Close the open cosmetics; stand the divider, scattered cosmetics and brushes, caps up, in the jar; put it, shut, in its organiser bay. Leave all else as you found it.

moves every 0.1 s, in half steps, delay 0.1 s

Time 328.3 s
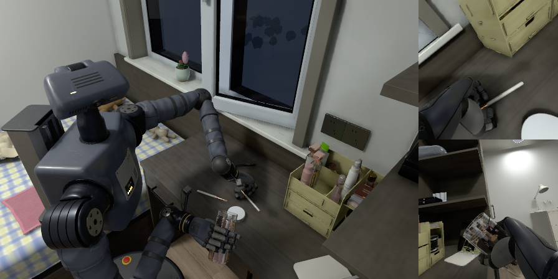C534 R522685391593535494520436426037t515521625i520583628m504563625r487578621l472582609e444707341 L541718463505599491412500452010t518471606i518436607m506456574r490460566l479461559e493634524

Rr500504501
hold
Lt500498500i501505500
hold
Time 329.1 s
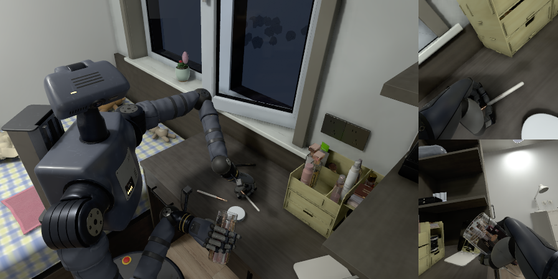C534 R522685391593535494520436426037t515521625i520583628m504563625r488576621l472582609e444707341 L541718463505599491412500452000t518465606i519444607m506456574r490460566l479461559e492634524

Lt500498498i500502498m500500498r500500499l500500499
Lt501495497i501505497m500500497r500500497l500500497
Rr500494499 Li501505497m500500497
Lt501494498i501506498m500500497r500500497l501500497
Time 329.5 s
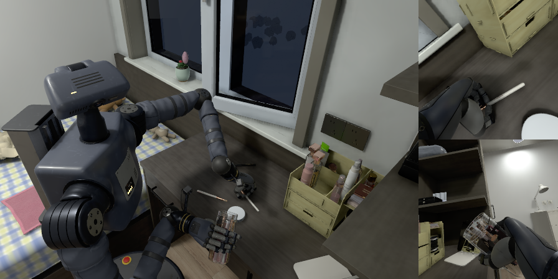C534 R522685391593535494520436426037t515521625i520583628m504563625r488578621l472582609e444707341 L541718463505599491412500452000t518464605i519446607m506456572r490460564l479461558e492634524

Rr500497500 Lm500500497r500500497
Rt500532492i500487500m501490496r500507501 Lm500500497l501499498
Li501506497m500500497r500500497l500500498
Ri500488500r500503501 Lm500500497l500500498
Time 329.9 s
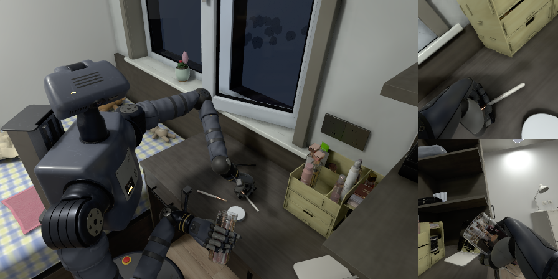C534 R522685391593535494520436426037t515521625i520583628m504563625r488575621l472582609e444707341 L541718464505599491412500452000t518463605i519446607m506456568r490460561l479461555e492634524

R505500504r500493499 L498496499m500500497r500499497l500500498
R510498511 L498484499
R517498521r500499500 L502470501m500499497l500499498
R523498528t500531493r500505501 L502460501r499499499
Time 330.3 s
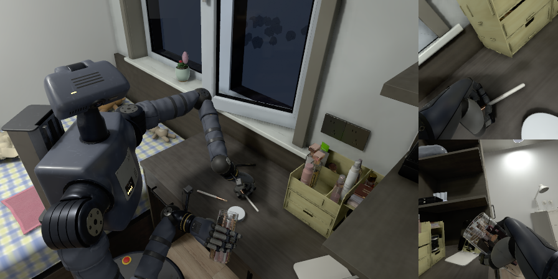C534 R523685393593535494519436426036t515522625i520582628m505563625r488573621l472582609e446708343 L541716463505599491412500452000t518464606i519446608m506456565r490459557l479460552e492633525

R530500536 L504442491502502505500e503466499
R537500543 L512422479508506512500e513450486
R540500547r500497499e532496550 L521406468517514525500t500494497r500499499l500499500e530434463
R540500547502500501500r500495499e530488549 L528394462526522538500e541424439
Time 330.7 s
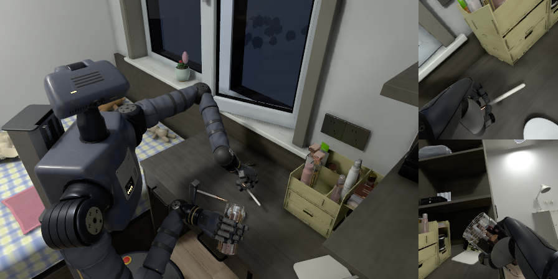C534 R529685400594535494519436426036t515521625i520582628m505563625r488578622l472582609e450708350 L542704462501600493411497454000t518464606i519446608m506455563r490458557l478459551e493626524

R536498543r500497500e527486543 L530386459533528544500e545422421
R530500536r500503501 L526386461536530541500e541428411
R524498529 L521386463536530536500
R519498522e523488517 L515386463537530530500
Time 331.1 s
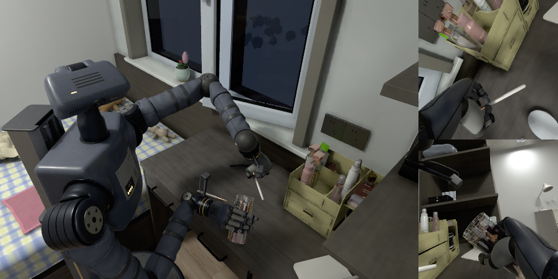C534 R538685410594535494519436425036t515521625i520582628m505563625r488575621l472582609e457705360 L547680454473594519407479469000t517463606i519446608m506455563r490457556l478459551e502610508

R509500513e519490506 L508390464536530523500
R502498505r500498499 L499396462532530512500e501438426
L491426461522524505500e492442439
L487470461513514501500e496464452
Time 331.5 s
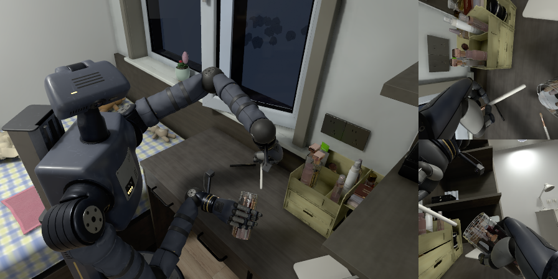C534 R541685413593535494519436425036t515521625i520582628m505563625r488577622l472582609e460704363 L549655447465580549406469483000t517463606i519446608m506455563r490457556l478459551e505596490

Ri501489500r500501500 L488498473505506498500e500486471
L496504489
hold
Rr500498500
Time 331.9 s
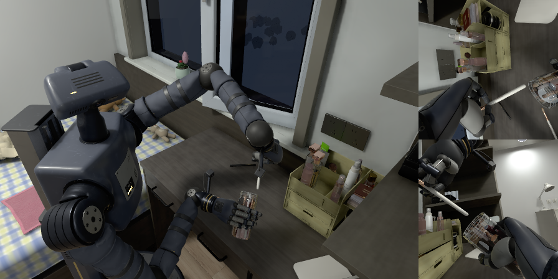C534 R540685413594535494519436425036t515521625i521582628m505563625r488577621l472582609e460704363 L547651442469577556405470488000t517463606i519446608m506455563r490457556l478459551e504591483

hold
hold
R500500500r500503501
L500500500
hold
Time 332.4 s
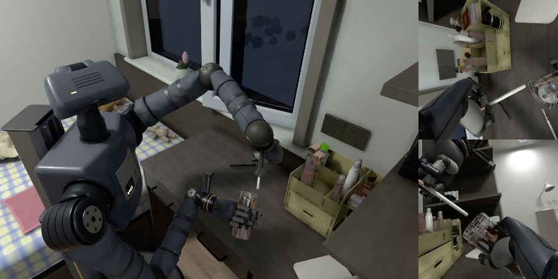C534 R540685413593535494519436425036t515521625i521582628m505563625r487577622l472582609e460704363 L547652442469577556405470488000t517463606i519446608m506455563r490457556l478459551e504592483

Rr500498499
hold
L499500497506502501500
Rr500501500 L496500494513502500500
L496502489518504499500
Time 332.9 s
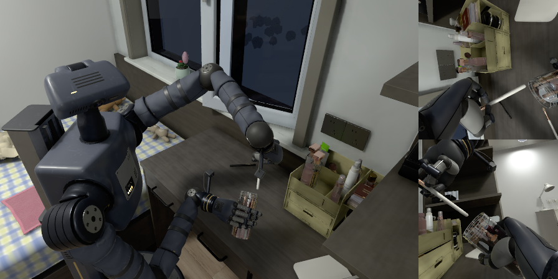C534 R540685413594535494519436426036t515521625i521582628m505563625r488576621l472582609e460704363 L546652441469574560405471487000t517463606i519446608m506455563r490457556l478459551e504591481

L495502487518504499500
Rr500499500 L494506489513502500500t501495498i502507495
L496510489
L498512490
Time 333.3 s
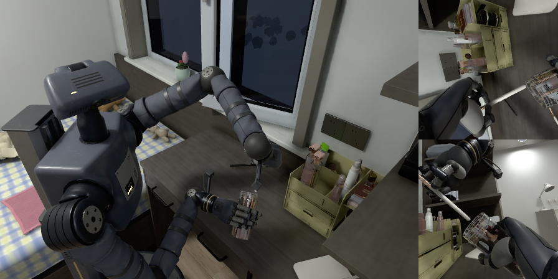C534 R540685413594535494519436425036t515521625i521582628m505563625r488577621l472582609e460704363 L546652439471568567405473486000t518464606i520446607m506455563r490457556l478459551e505592476

Rr500501500l501493500 L498510490
L500508491
L500508491
Rt500532492r500499500l501495501 L500510491
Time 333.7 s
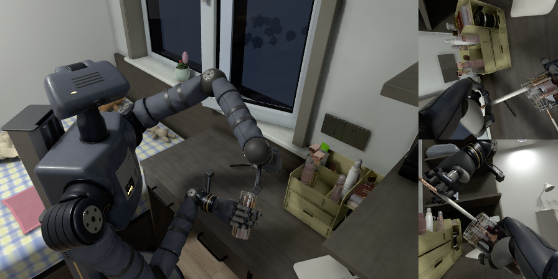C534 R540685413594535494519436425036t515521625i521582628m505563625r487577621l473582609e460704363 L546655437471568567405472486000t518464606i521446607m506455563r490457556l478459551e506593474

Rr500497500 L498512490
L495518487
Rr500503500l501492501 L491522481
L492524479
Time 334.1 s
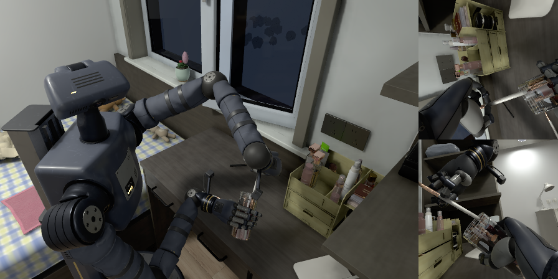C534 R540685413594535494519436425036t515522625i521582627m505563625r488575621l473582609e460704362 L545658435471568567405473486000t516463605i521446607m506455563r490457556l478459551e507595471

L492522479
Rt500531493r500495500 L492520483
Rr500493499 L495516487
Rr500497500 L495516487
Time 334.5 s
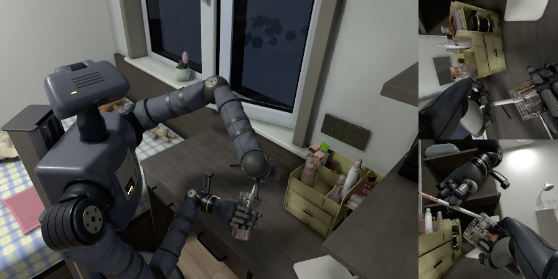C534 R540685413594535495519437425036t515522625i520582627m505563625r487575621l472582609e460704362 L544662432471568567405473486000t515463605i521446607m506455563r490457556l478459551e508597469

Rr500505501 L494518484t504495499e502504481
Ri500488500m500490496r500507501 L491520481
Ri500489500r500504500 L491520476
Rr500496499 L491520476
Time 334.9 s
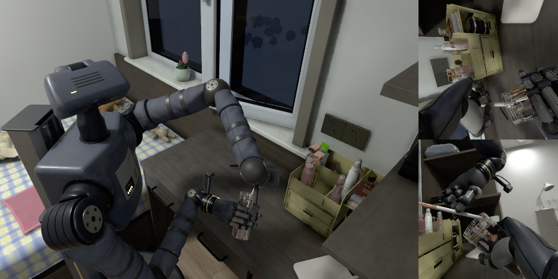C534 R540685413594534495519437425036t515522625i520582627m504563625r487579622l472582609e460704362 L543666428470568567405473486000t515463606i521446608m506455563r490457556l478459551e509599465

Rr500492499 L491520476
L492516483t506495498
Rr500504501
Rt499532492i501488500r500508501 L499500497t503495498i499507496
